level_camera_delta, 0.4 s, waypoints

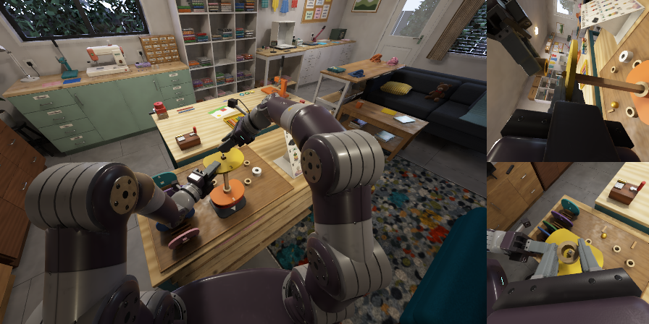R -70 366 474, -71 70 13, 19 1 98, 39. L -102 438 433, 49 0 87, 1 100 -1, 13. Base. Camera 756, 0 69 72, 100 0 0

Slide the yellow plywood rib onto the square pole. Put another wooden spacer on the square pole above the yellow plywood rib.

R490528502502500507490 L500514500500500500487 B500500500
